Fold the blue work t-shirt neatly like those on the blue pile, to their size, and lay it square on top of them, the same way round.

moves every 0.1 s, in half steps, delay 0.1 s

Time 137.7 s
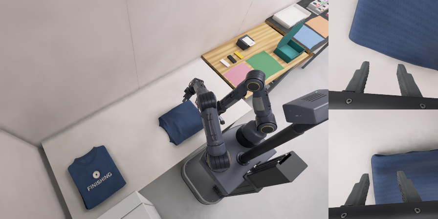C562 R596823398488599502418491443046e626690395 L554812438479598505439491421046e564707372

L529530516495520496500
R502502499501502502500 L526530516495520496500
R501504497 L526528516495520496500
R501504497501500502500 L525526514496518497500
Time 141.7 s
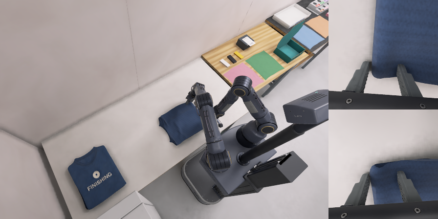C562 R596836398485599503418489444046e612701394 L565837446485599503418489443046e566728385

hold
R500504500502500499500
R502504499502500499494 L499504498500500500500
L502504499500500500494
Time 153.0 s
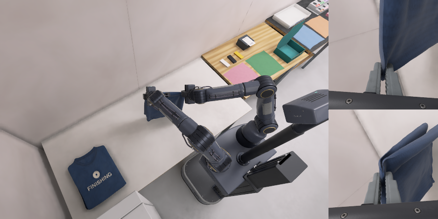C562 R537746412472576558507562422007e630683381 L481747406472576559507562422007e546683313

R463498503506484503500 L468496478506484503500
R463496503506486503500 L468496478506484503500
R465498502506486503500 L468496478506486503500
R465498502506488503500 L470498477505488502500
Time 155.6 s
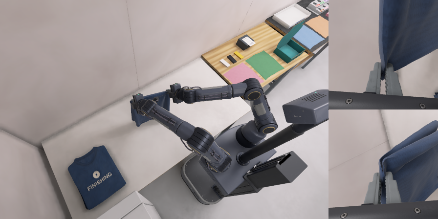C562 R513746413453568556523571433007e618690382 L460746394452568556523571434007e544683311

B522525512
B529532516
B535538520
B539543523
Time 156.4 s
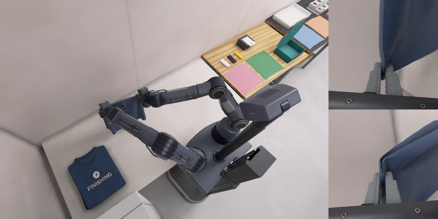C562 R462746402447568550531571436007e574690383 L412746377447568551530571437007e508683305

R502498499 B547553528
B546552527
B542547524
L507496501500500500500 B538543522
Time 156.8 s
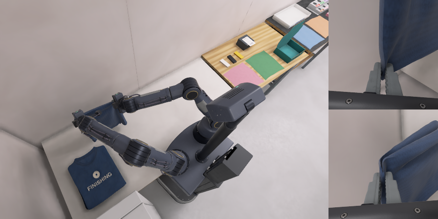C562 R427747391443568546536571439007e540690381 L379747362443568546535571439007e480683298

B535539520
B528531516
B522525512
B515517508
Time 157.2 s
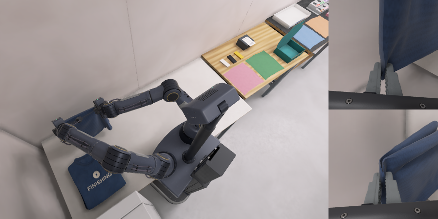C562 R404747382441568543539571441007e516690378 L357747351441568543539571441007e461683291

B508508505
hold
hold
hold
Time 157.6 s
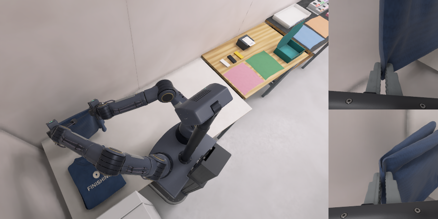C562 R400746380440568542539571441007e509690376 L353746348440568542539571442007e456683289

hold
hold
hold
L504496500
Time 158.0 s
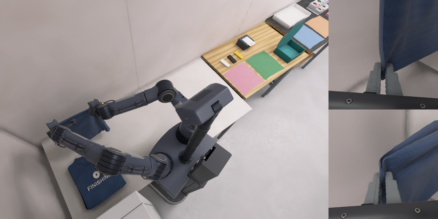C562 R399746380440568542539571441007e509690376 L353747348440568542539571442007e455683289

hold
hold
hold
hold
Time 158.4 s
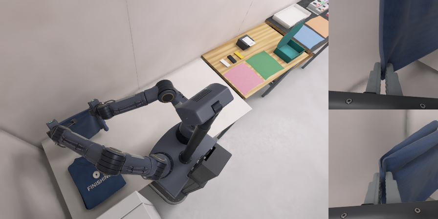C562 R400746380440568542539571441007e509690376 L353746348440568542539571442007e455683289

hold
hold
hold
hold
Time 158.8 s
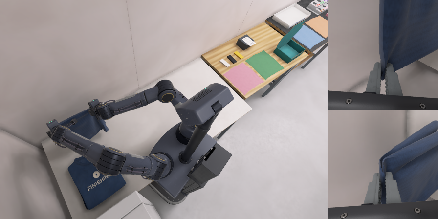C562 R400746380440568542539571441007e509690376 L353746348440568542539571442007e455683289

hold
hold
hold
hold
hold
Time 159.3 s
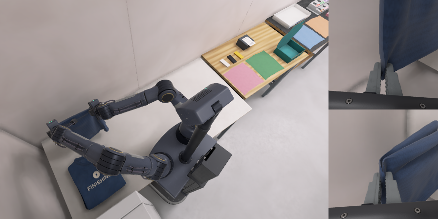C562 R400746380440568542539571441007e509690376 L353746348440568542539571442007e455683289

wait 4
R493498495501498502500 L494496492500498500500
R482498487503496501500 L484496483501496502500
R475498482503496501500 L477498478503496501500
R474498480504496503500 L476498476504496503500
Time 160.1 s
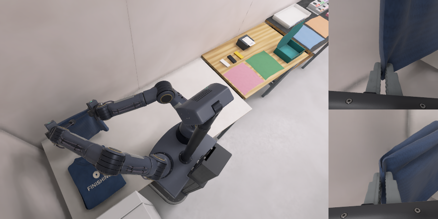C562 R397746378440568542540571443007e507692376 L351746346439568542540571442007e455683289

R475498482 L476498476
R475498482504498503500 L477496478504498503500
R474498480 L475498479504496503500
R474500480502498504500 L476498476
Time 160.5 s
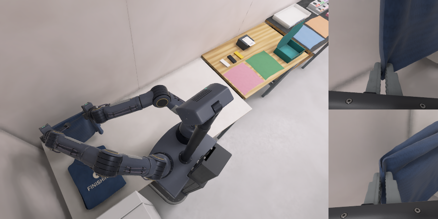C562 R391746374438566542540573445007e503696372 L345746341438566542540573445007e452685288

R476498481 L477500478501498502500
R477498483501498502500 L480500479
R481502481503498501500 L481502481
R485508481 L484504479
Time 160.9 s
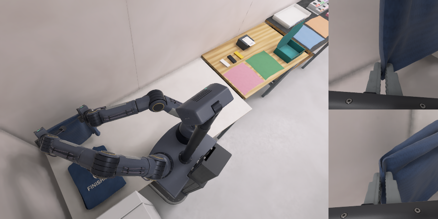C562 R385747371437565542540574446007e498701369 L340747337437565542540574446007e449687287

R490516476 L489514474
R496522471 L496522471
R505528470 L505528470
R515526472 L515528472
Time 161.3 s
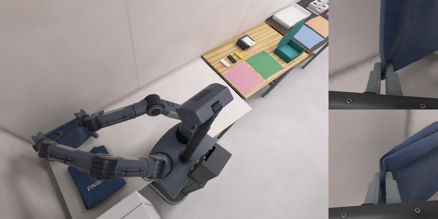C562 R382751365437565542540574446007e494706365 L337751331437565542540574446007e446689285

R522524473497500499500 L521524471
R526522468 L524520469499500498500
R528520467496500497500 L528520467496500497500
R530520466 L530518466496500497500
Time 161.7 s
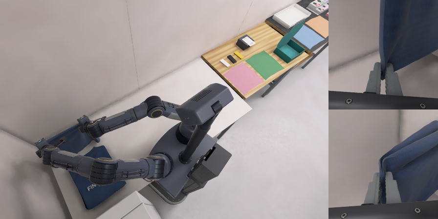C562 R386757359437566542540573445007e495705362 L341756325437566542540573445007e448689281

R530516466496500497500 L530516466496500497500
R530514466496500497500 L530514466
R529514469498500496500 L529514469498500496500
R531514468498500496500 L528514467498500496500
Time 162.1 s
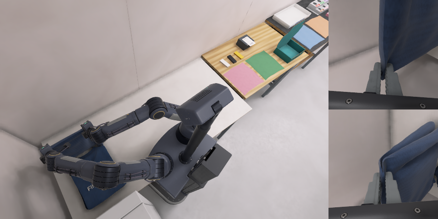C562 R391760352438568540542571444007e498703359 L346760318438567540541572444007e451688277

R529512469498502496500 L527512470498502496500
R529514469498502496500 L526512468498502496500
R525516471498502496500 L526514468498502496500
R524516472497500495500 L525516471498500496500
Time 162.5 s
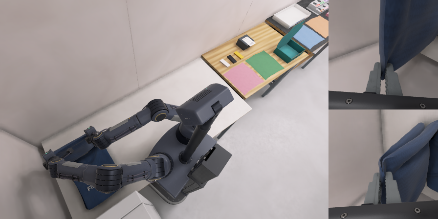C562 R396764345440570540543570442007e499702356 L351763311440570540543570442007e454687274

R525516474495500496500 L525516474497500495500
R525518475495502496500 L523516475
R524518476495502496500 L521518475498502496500
R521518475497502495500 L521518475496502497500
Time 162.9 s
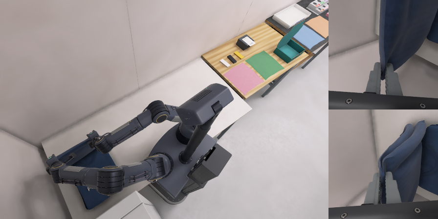C562 R401768340443573538544566440007e500702354 L355767306442572539544568441007e456686273

R518516479497500495500 L519516481496502497500
R519516481495500496500 L519514481498500496500
R518514484495502496500 L518514484498500496500
R517512484495502496500 L516512483498500496500
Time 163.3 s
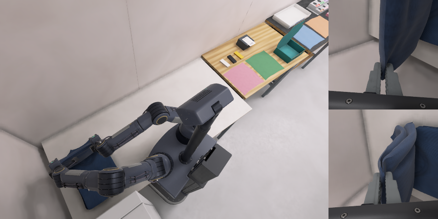C562 R404771335446576537546563438007e500703352 L358771301445574539545565439007e457686271

R511506490 L510508488
R505502497
hold
hold
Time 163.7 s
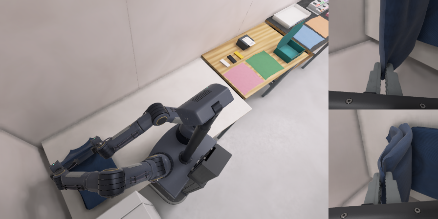C562 R405773333447577536547562437007e500703351 L360773299446575538546564439007e458686271

hold
hold
hold
R504496503
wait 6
R510508493499500498500 L510506493496502497500
R516516483498500496500 L517516484495502496500
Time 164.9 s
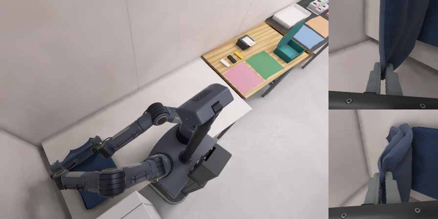C562 R405773334447577536547562437007e500703351 L360773299446575538546564439007e458686271

R523524475497500495500 L522524477495502494500
R525526474497500495500 L522526473495500494500
R527532470495502494500 L525530471494500492500
R526532468495502494500 L526532468494502492500
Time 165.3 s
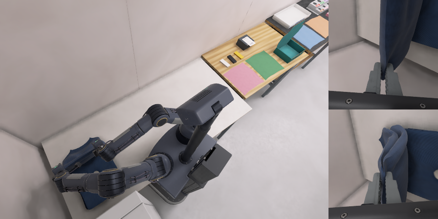C562 R408777329450579535549559435007e500704349 L363778295449578536547560436007e457686270

R530536466494502492500 L530534466491502491500
R530536466494502492500 L530536466491502491500
R530536466494500492500e490516494 L530536466493500490500
R530536466494500492500 L529536465493500490500
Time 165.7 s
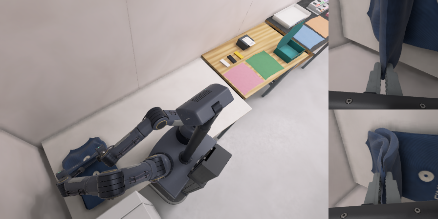C562 R413785322455583532550554432007e499706346 L368785288454583532550554432007e457687269

R528538467494502492500 L529536465493502490500
R528536467494502492500 L528534467491502491500
R527532470491502491500 L527534470492500493500
R525530474492500493500 L525530474494500492500
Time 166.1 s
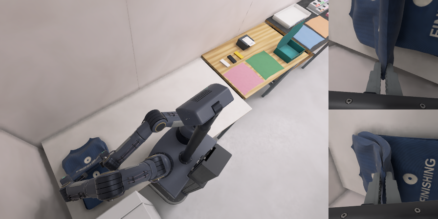C562 R419793315460587529552548429007e497710344 L373793281460587528553547429007e455689268

R522526477494500492500 L522526477495500494500
R518522479495500494500 L517520480495500494500
R512512489 L511510487
R507504496
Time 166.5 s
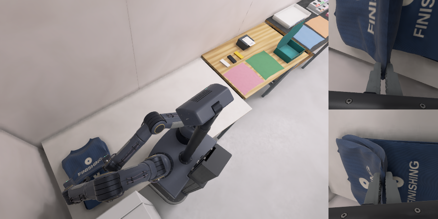C562 R422799310464590525554541427007e496712343 L377799276464590524555541427007e453690267

hold
L503498501
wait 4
R508504494498500496500 L508504494499502498500
R511512487495500494500 L511510487498502496500
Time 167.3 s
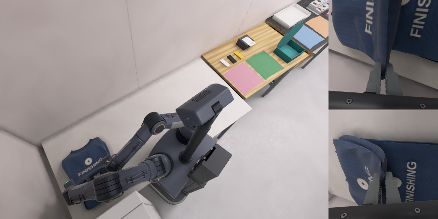C562 R423800309465590524554541427007e496712343 L378800276465591524555540427007e453690267

R514518484494502492500 L514516484495500496500
R516518483494502492500 L515518481495500494500
R519522481493500490500 L518522479495502494500
R522524477491500491500 L519522476495502494500
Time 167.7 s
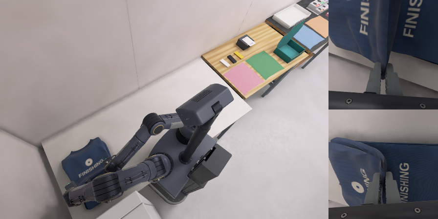C562 R425803306469593521556535425007e495715343 L380803273468592522556537426007e452691267

R521524475491500491500 L522524477495500494500
R521526475491500491500 L523524475494500492500
R521526475488500490500 L523526475495500494500
R521526475488500490500 L521526475493500495500
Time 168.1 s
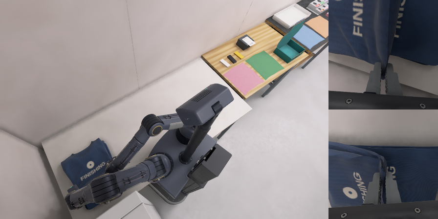C562 R429809301476596515558527423007e493718342 L383808267473594519557531424007e450693266

R524526476488500490500 L524526476493500495500
R525528475488500490500 L524526476493500495500
R524526476489500492500 L521526475494500497500
R522526477489500492500 L521526475495500496500
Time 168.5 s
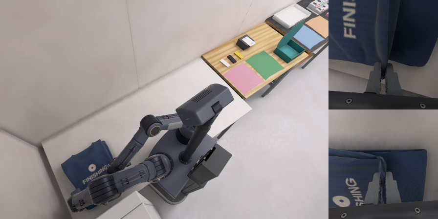C562 R433814296482598507559517421007e491721343 L387814262476596514558526422007e448695265

R520524478490500494500 L522522477496500497500
R518520479491500496500 L518520479496500497500
R518516482493500495500 L518518482
R516516483495500494500 L515516481497500499500
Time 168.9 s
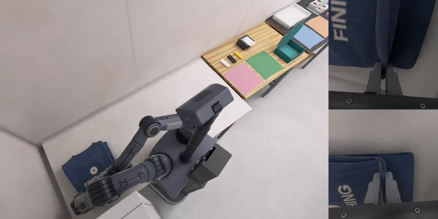C562 R436820291486599501560509420007e490724343 L391820258478597512558522422007e446698263

R514514484495500496500 L514512484497500499500e501510484
R513512486496500497500 L511510487
R510506493 L509506491
L505502497
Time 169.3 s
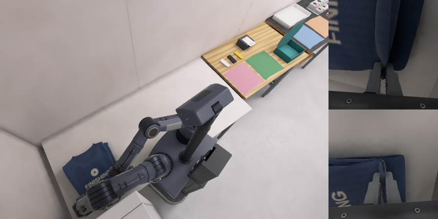C562 R439823288489599497560504420008e489726342 L393823254479597511558521421007e446699260

hold
hold
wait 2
R505502497 L505500497496500497500
R508502494 L508500494495500496500
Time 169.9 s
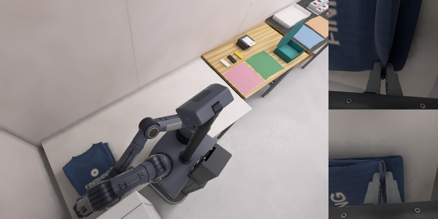C562 R439823288489599497560504420008e489726342 L394823254479597511558521421007e446700260

R511502492 L509502491495500496500
R511502490 L511502487494498497500
R511504490 L511502490
R511504492 L509502491496500497500
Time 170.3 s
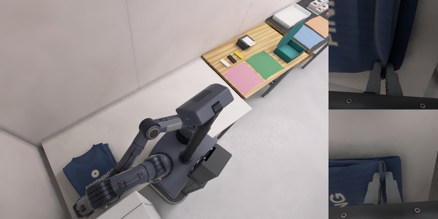C562 R440824286489599497560504420008e490726341 L395824252481598507559517421007e445699261

R509502495 L508502494
hold
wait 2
L503498501
hold
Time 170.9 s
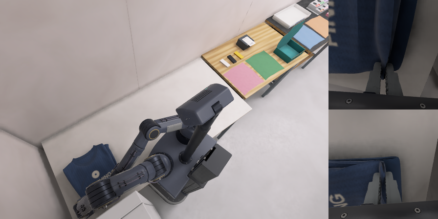C562 R441824285489599497560504420008e490727340 L396824251482598507559516421007e445699261

hold
hold
L503498501
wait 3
R504500500497500499532 L502498499500500500533
hold
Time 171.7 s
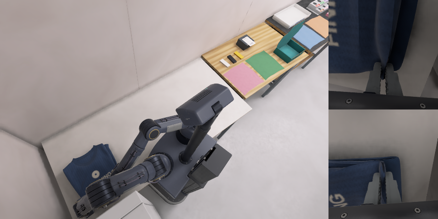C562 R441824285489599497560504420008e490727340 L396824252482598506559516421007e445699262

hold
hold
L503498501
hold
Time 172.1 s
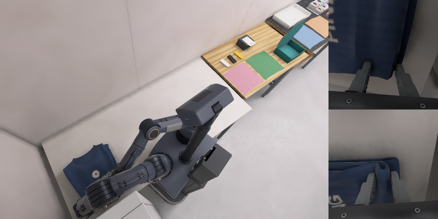C562 R441824285490599497560503420032e490727341 L396824251482598507559516421040e445699262

R500498500
hold
hold
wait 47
R505484497500500500540 L506488495500500500540
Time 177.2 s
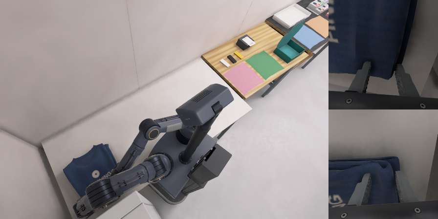C562 R441824285490599496560503420040e490727341 L396824251482598506559516421040e445699262

R508468494500500500540 L509474491500500500540
R507452496501500502540 L508458494500500500540
R504446507500500500540 L504450503500500500540
R498436514500500500540 L501442511500500500540
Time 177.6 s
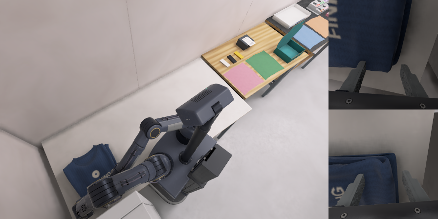C562 R442817284489599497560504420069e491724341 L396818250483598507559516421064e448696262

R497434520500500500533 L500438513500500500538
R499436523502500499500 L500436518501500497500
R497440529501500497500 L502438521501502493500
R495444534501498497500 L501440524502502490500
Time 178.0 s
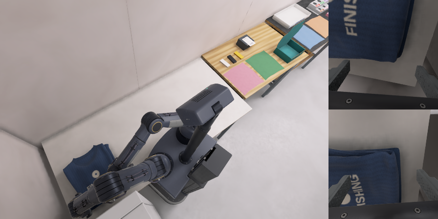C562 R441804288490599497560504420110e493716345 L396805253484598507559515421109e454690267

R494442539501498497500 L500438530502502487500
R495442543503498496500 L499440537504502486500
R494442548503498496500 L498440539504502486500
R492444554502498495500 L498440544504502486500
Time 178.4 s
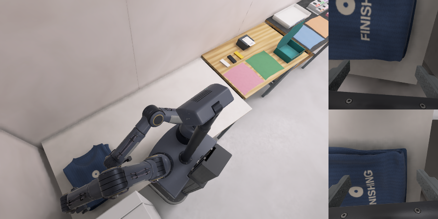C562 R439792297492600498561503421110e494710352 L396793260493599509559511420109e459685271

R491448561 L498440548503502485500
R490448566501500497500 L497440556503502485500
R490450571503498496500 L497444558502502487500
R489454574503498496500 L496446561502502487500
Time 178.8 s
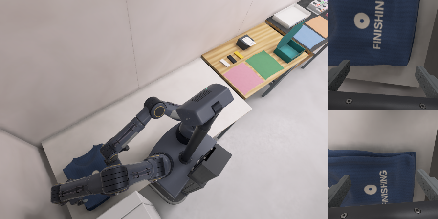C562 R437782309495600498562502421110e496704361 L395781270503599511559507419109e461684273

R488458576503498496500 L494450562504502486500
R487462579 L495454564505502488500
R487466579501498497500 L495456564503502489500
R489470578503498496500 L495458564503502489500
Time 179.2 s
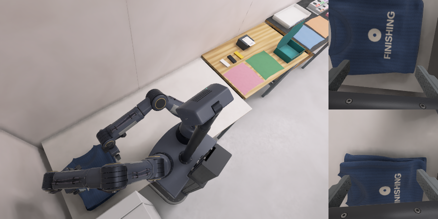C562 R434773325497600499563501422110e498701370 L394771283512598513558504419109e460684275

R489474574 L494464562503502489500
R489478569501500497500 L495468559503502489500
R491482565501500497500e499504537 L497472554503502492500
R495488543 L500482534
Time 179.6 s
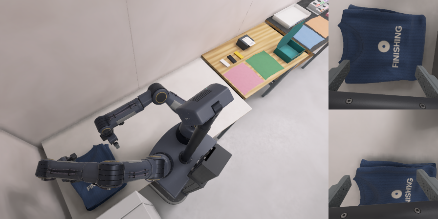C562 R431769341500600500564500423110e500699379 L392764296520597514557500418109e456685278

L502492512
hold
hold
hold
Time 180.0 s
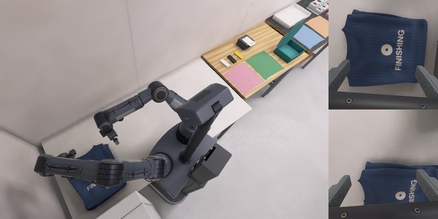C562 R431768344500600500564500423110e500700382 L392763299521597515557500418109e455685279

hold
hold
L503500501
hold
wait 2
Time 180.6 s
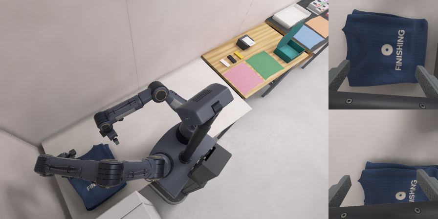C562 R431768344500600500564500423110e500700382 L392763299521597515557500418109e455685279

R505506506496500505460
R509514513493502508460
R513518520490502512460
R512520519490502515500
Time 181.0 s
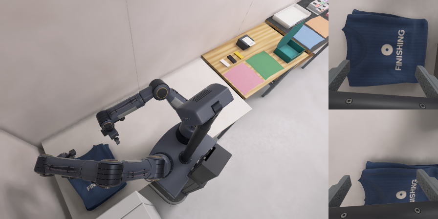C562 R432770346496600497563500422107e501698384 L392763299521597515557500418109e455685279

R509524518490502515460
R508526519488502515500
R508528519488502515500
R507530517488504515500
